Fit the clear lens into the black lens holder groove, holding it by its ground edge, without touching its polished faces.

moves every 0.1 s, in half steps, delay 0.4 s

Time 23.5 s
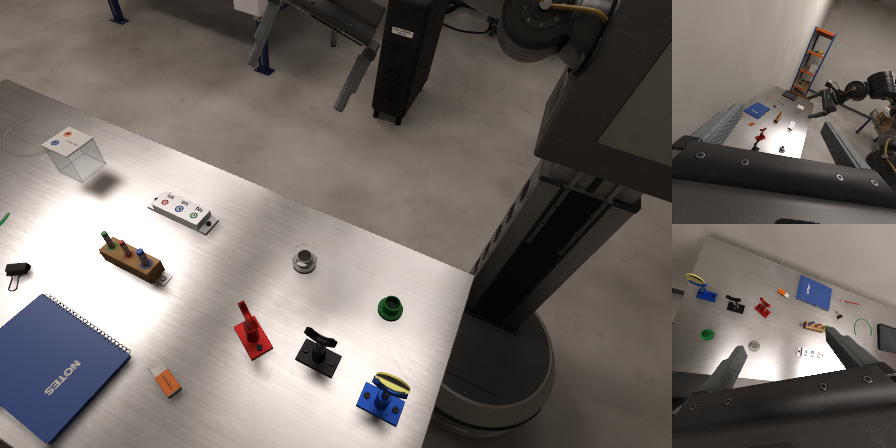C552 R495578364460578452410458508110e517526458 L584535307402515515513490599110e681556252

hold
R501510497496500497500e504500505
R503526492491502491500e510500511
R507548486489502485500e530468508
R509564481487502482500e547430491
R507572481485502483500e534432478
R507574481485504483500e495482480
R506576484485504483500e463540495
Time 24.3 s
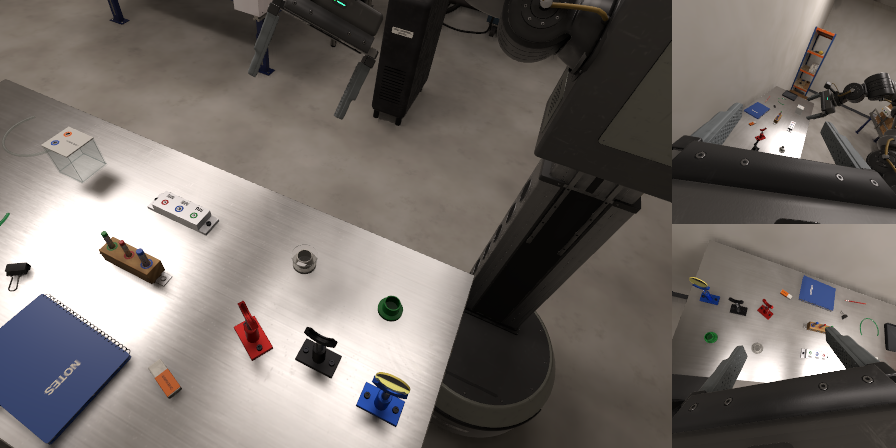C552 R495581363463577449408462510110e518526459 L584535307402515515513490599110e681556252

R504578485484502481500e452572507
R502578486484502481500
R503576488485502483500
R507568490486502484500
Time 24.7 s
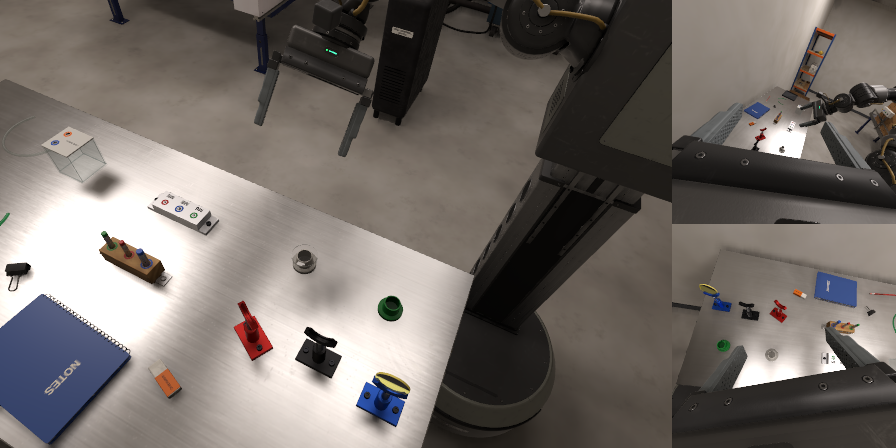C552 R497598358472576441404477516110e520519456 L585535306402515515513490599110e681556253

R507554492486504484500
R505540496489502485500
R502528499491502491500
R500516500
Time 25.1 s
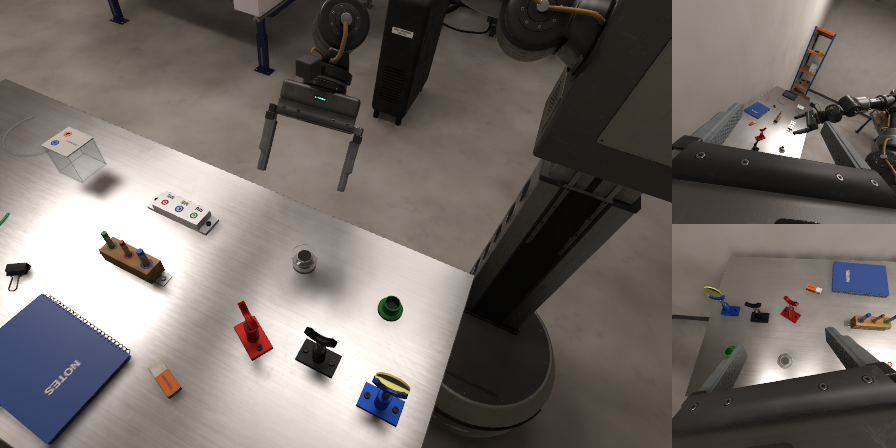C552 R497614356481572433402491519110e512535458 L584535307402516515514490599110e681556253

R502508499499500498500
R502504499
hold
hold
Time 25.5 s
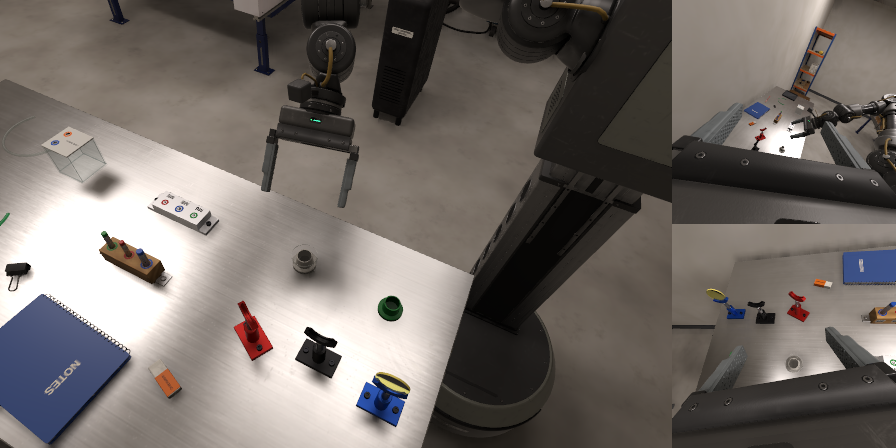C552 R498621355484569429402499521110e510539458 L584535307402515515513490599110e681556252

hold
hold
hold
R502502499500500500495
R503514501504500500500
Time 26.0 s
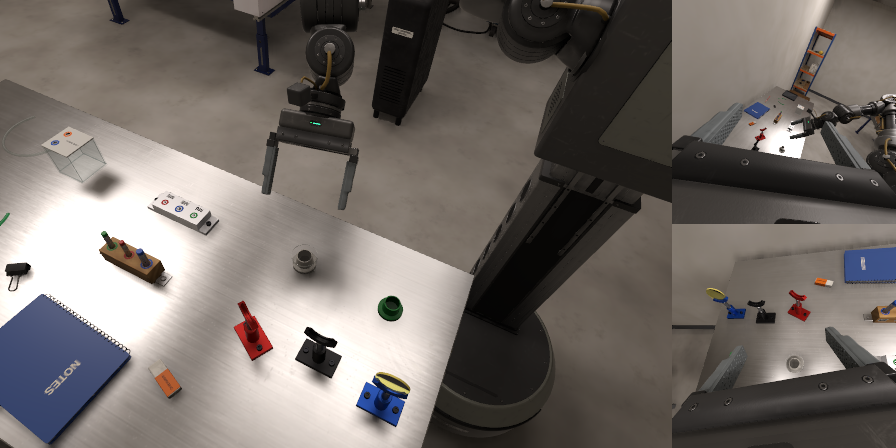C552 R498621355485569429402500521110e510540458 L584535307402515515513490599110e681556253

R501530502508500498492
R499552503510500498500
R498568501510500498494
R501576502510500498500
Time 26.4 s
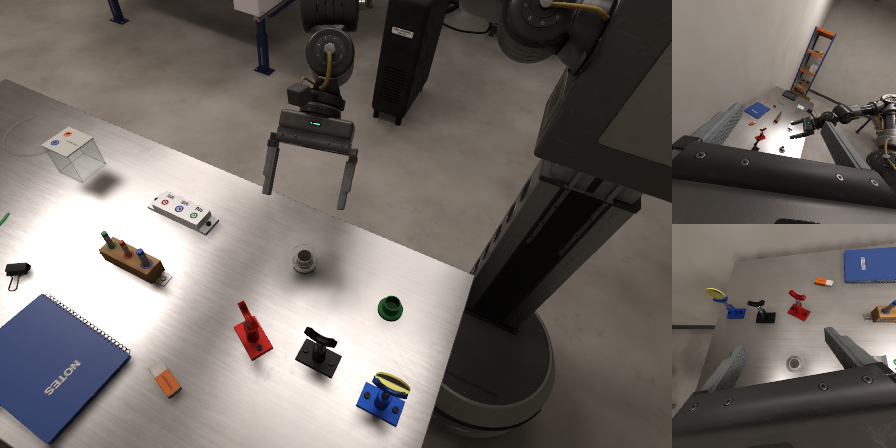C552 R498623355485570430402500521105e509541458 L584535307402515515513490599110e681556253

R501576502510500498495
R501574502511500499500
R502574504511500499495
R504576503510500498500
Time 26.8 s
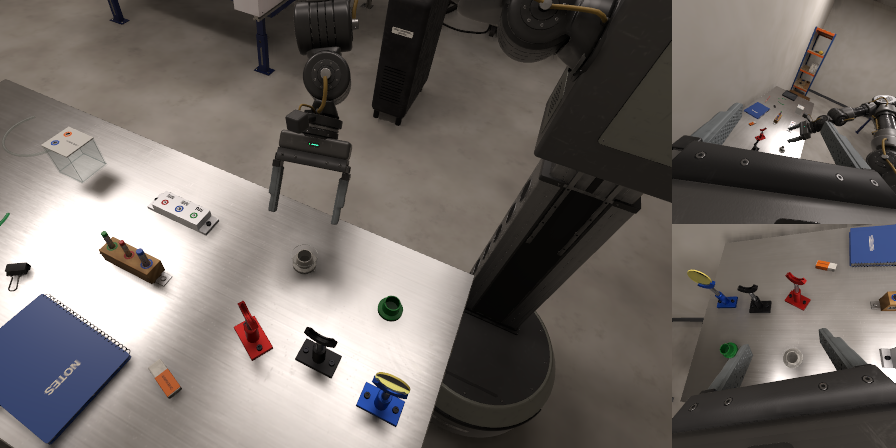C552 R498636355487575435402500521094e503548453 L584535307402515515513490599110e681556253

R501574502510502498494
R501566502511500499500
R501556502511500499500
R501538502508500498500
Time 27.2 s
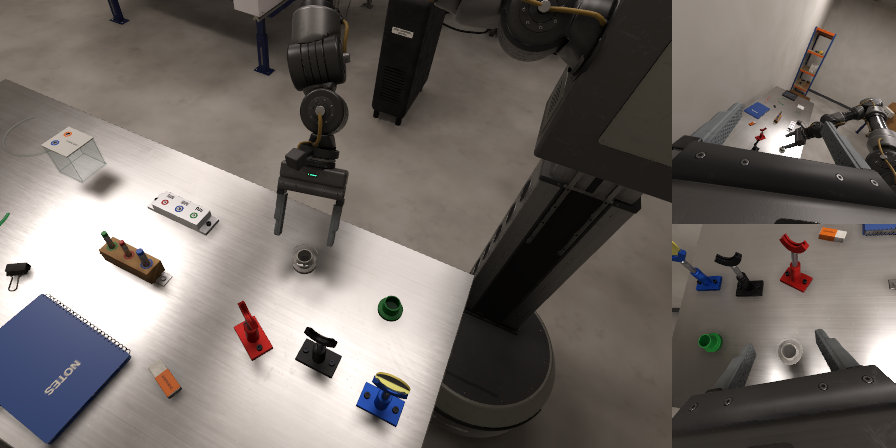C552 R498650356488579440402500520084e499555448 L584535307402515515513490599110e681556253

R501526502506500499500
R501514502
R501508502
hold
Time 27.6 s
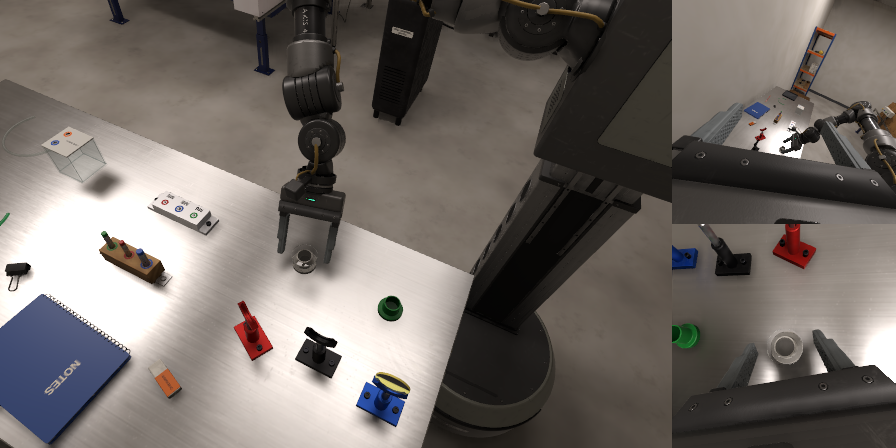C552 R498664356489584446402500521078e495565442 L584535307402515515513490599110e681556253

R500500500
hold
hold
R500500500500500500467
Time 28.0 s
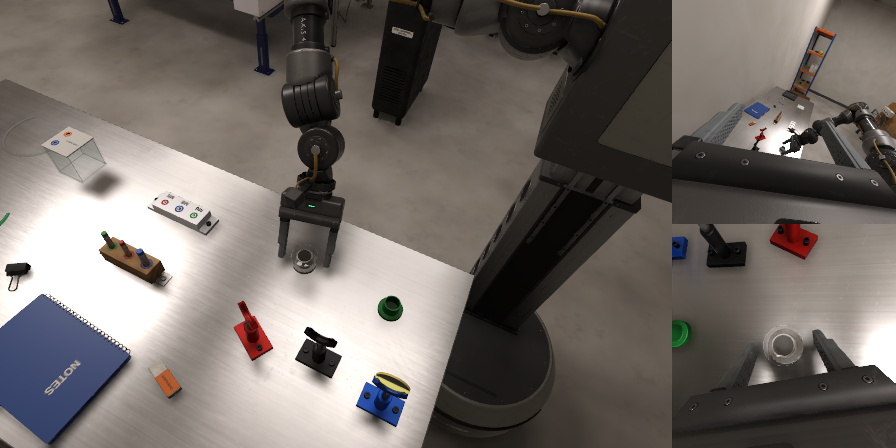C552 R498666356489584447402500521078e495567441 L584535307402515515513490599110e681556253

hold
hold
hold
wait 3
R500498500500500500495
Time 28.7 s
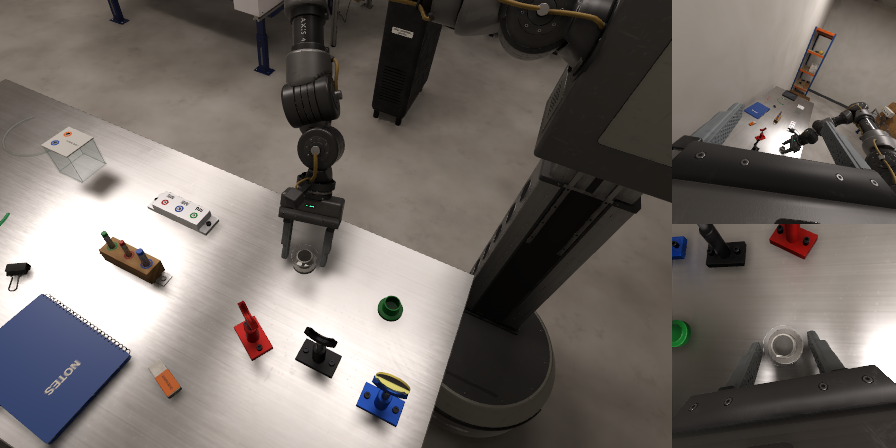C552 R498666356489584447402500521050e495567441 L584535307402515515513490599110e681556253

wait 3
R500492500
R500482500500502500500
R500472500498506496500
R502464499496510495500
R503456496493516490500
R502450495490524487500
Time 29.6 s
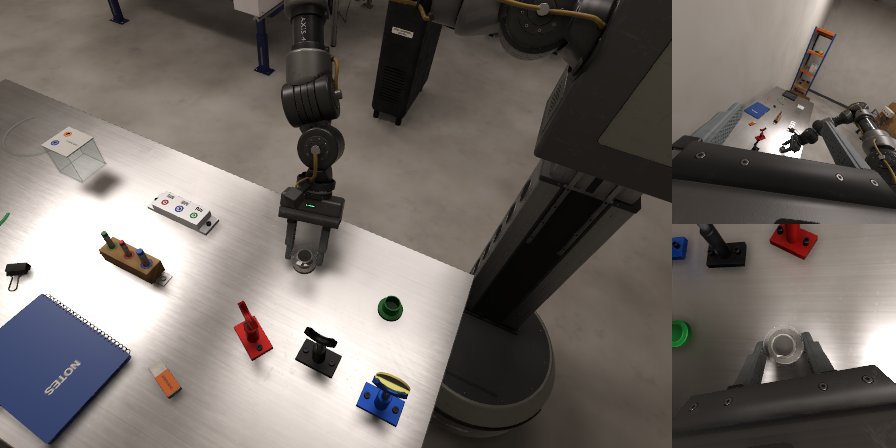C552 R498665356489584447402500521049e495566441 L584535307402515515513490599110e681556253

R503446492488528484500
R504446489487530482500
R503446488486532480500
R504448485485532478500
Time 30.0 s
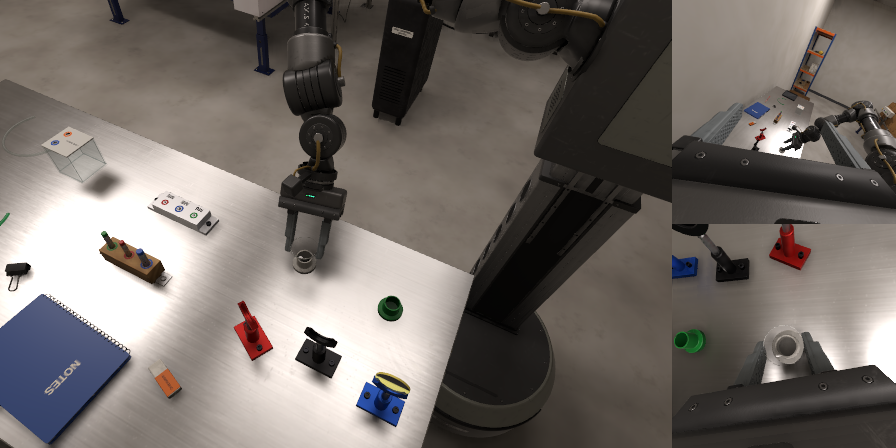C552 R498657356488583445405506530049e497560444 L584535307402515515513490599110e681556253

R503454483486532480500
R505462482486532480500
R504472480485532478500
R503482479485530478500
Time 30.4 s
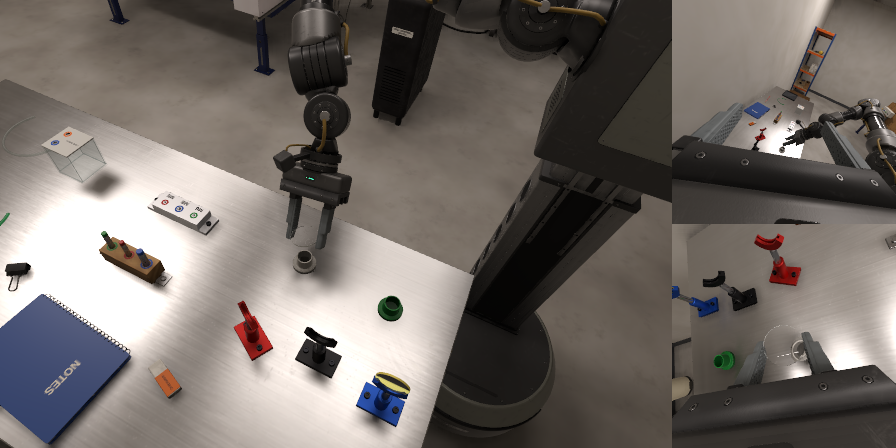C552 R499645354486579441416522549049e499555448 L584535307402515515513490599110e681556253

R505490478485530478500
R504494476485530478500
R506498475485530476500
R506498475485530476500
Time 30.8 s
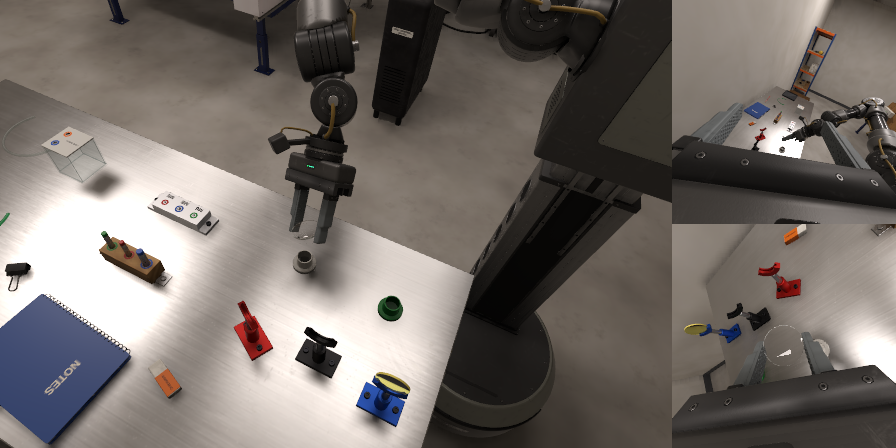C552 R500638350483575436434540564049e499554448 L584535307402515515513490599110e681556253

R506500475486530475500
R505498473486528475500
R504498471487528477500
R506498471486528475500
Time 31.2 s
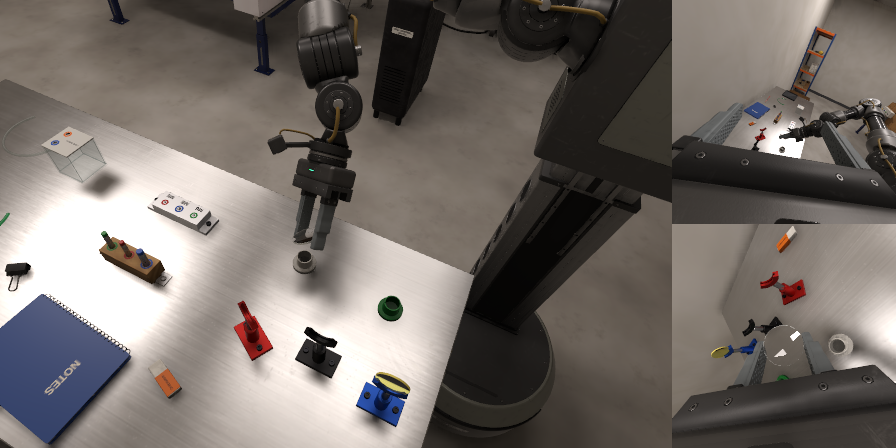C552 R501637345481571432457556571049e498557446 L584535307402515515513490599110e681556253

R506498471486528475500
R504498471486528475500
R504498471485528474500
R506498471485528474500
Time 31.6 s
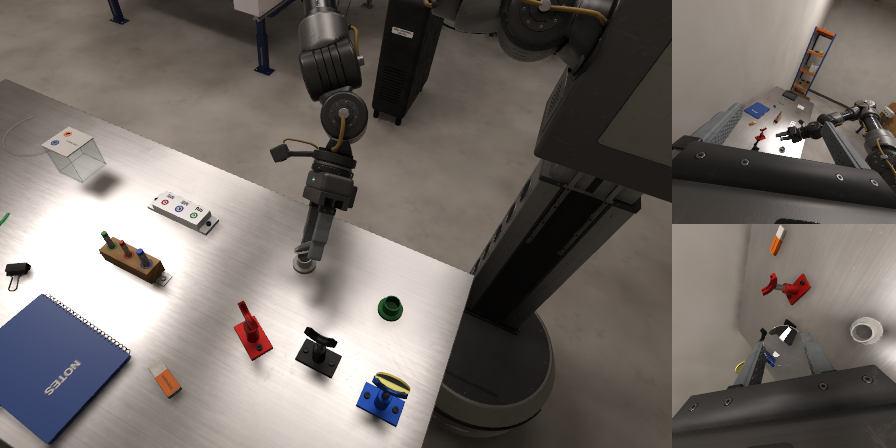C552 R501637340479568430480568571049e496561443 L584535307402515515513490599110e681556253

R506498471485526474500
R506498471485526474500
R503496470485526474500
R505498469485526474500
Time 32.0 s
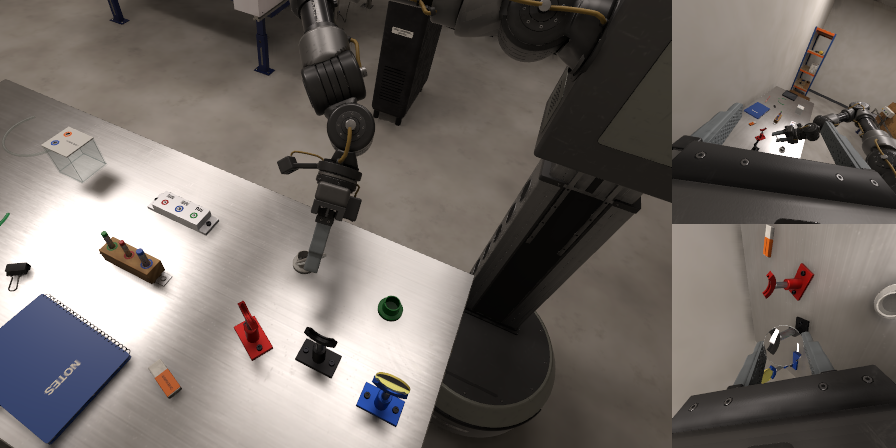C552 R502637333476564427511577563049e494568438 L584535307402515515513490599110e681556253

R504498471485526474500
R505498473485526472500
R505498473485526472500
R503498474485526472500
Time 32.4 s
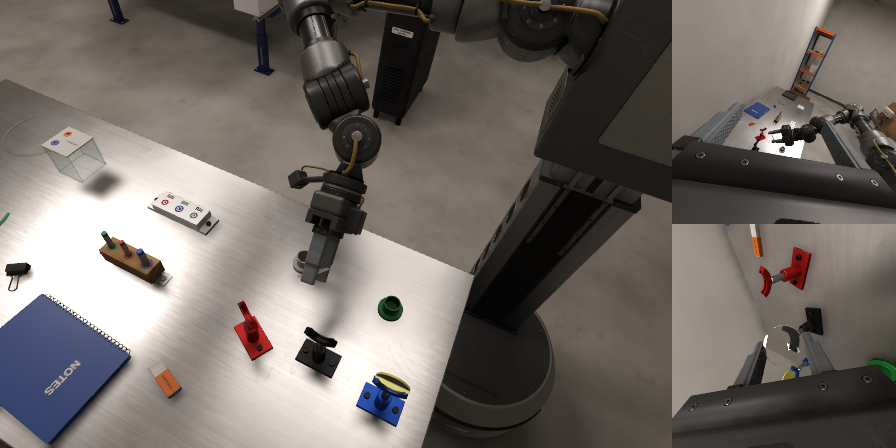C552 R503636327474561425534578552049e492573435 L584535307402515515513490599110e681556253

R503498474487526473500
R503498474487524473500
R504498476486524471500e495512476
R505498478486524471500
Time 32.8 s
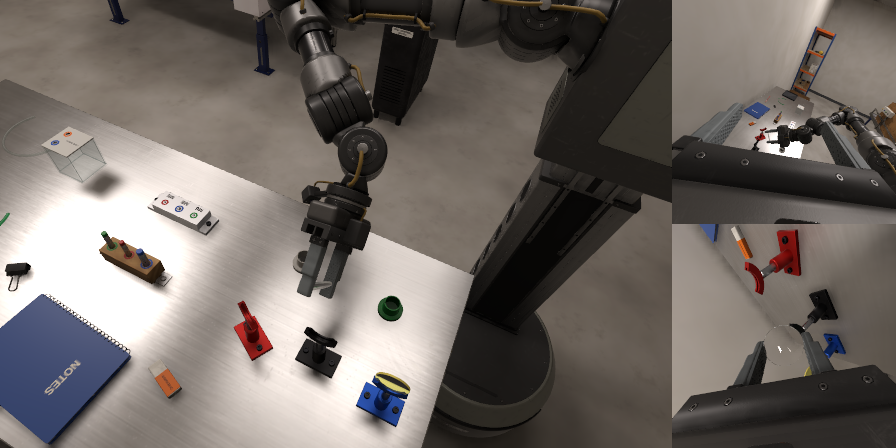C552 R504636321471558424558574535049e491578430 L584535307402515515513490599110e681556253

R503496479485524472500
R504500480485524472500
R501500484486526471500
R502500486486524471500
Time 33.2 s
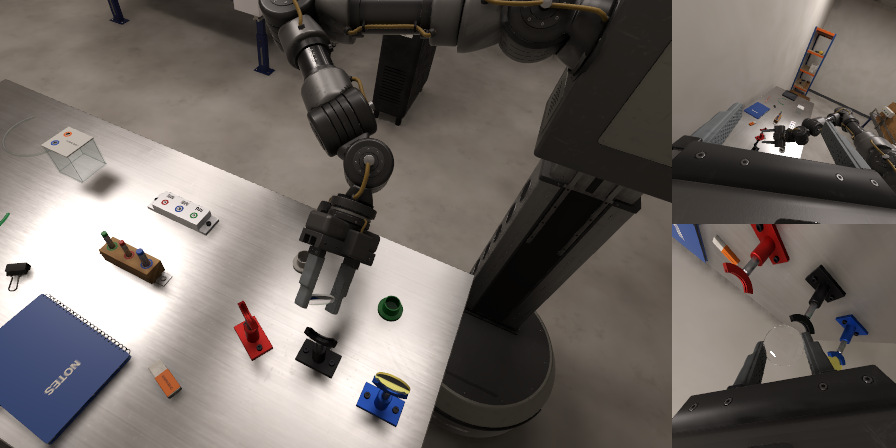C552 R505636315469556423579560513049e490583424 L584535307402515515513490599110e681555253

R502500486486524471500
R502500486486524471500
R501502488486524469500
R498506492486524471500
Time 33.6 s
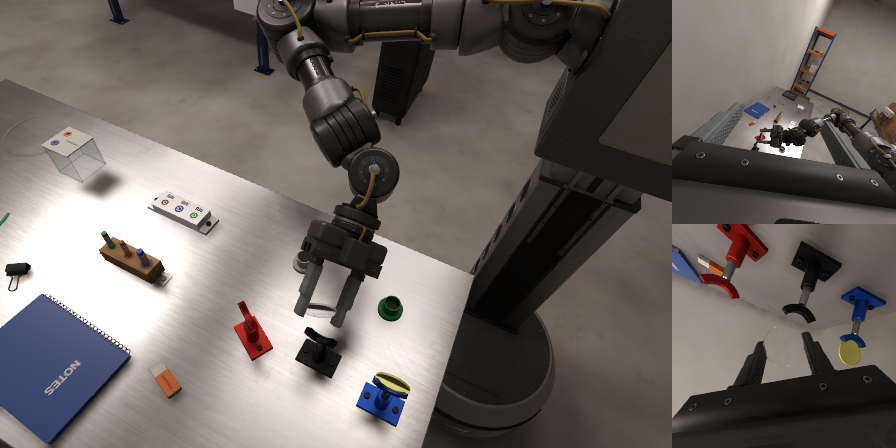C552 R505636311467555423590543491049e490586420 L584535307402515515513490599110e681556252

R499508494487522473500
R502508495487518477500
R501510497490514483500
R500510500493512486500
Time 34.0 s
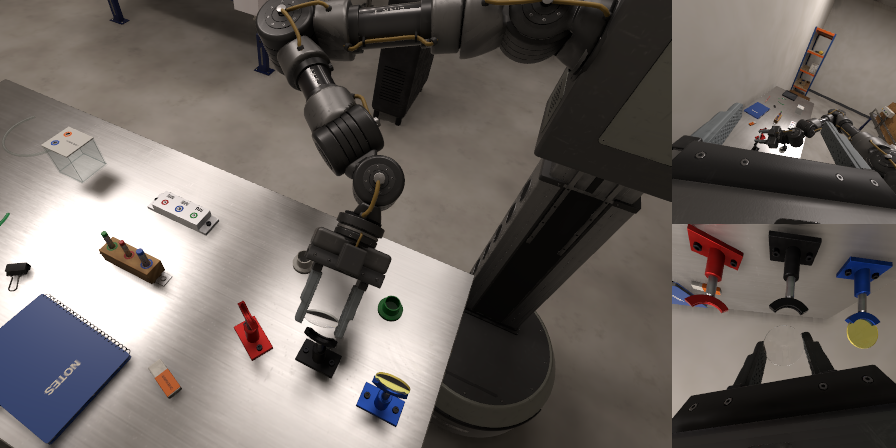C552 R505636309465554423594524474049e490588418 L584535307402515515513490599110e681556252

R500508500496508491500
R500506500
hold
hold
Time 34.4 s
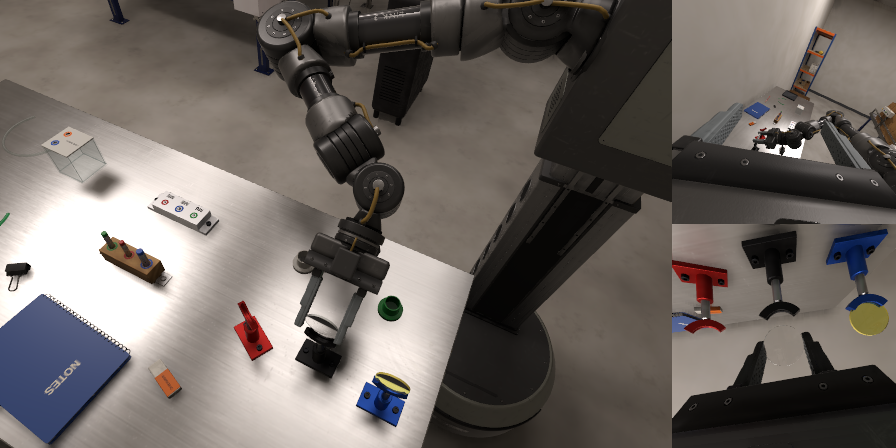C552 R505638308464553424591504459049e491591417 L584535307402515515513490599110e681556252

hold
hold
hold
R500504500
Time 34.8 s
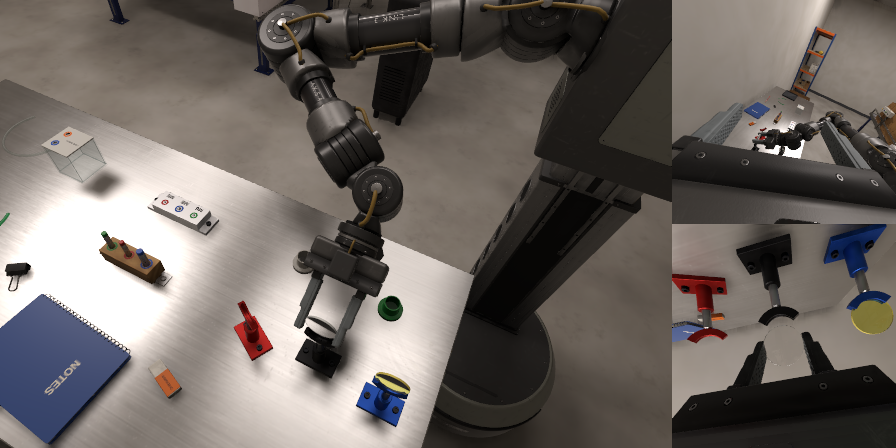C552 R505639308463553424590500457049e491592417 L584535307402515515513490599110e681556252

R500506500
R502508499
R502510499
R500510500
R500508500
R501508502
R501508502
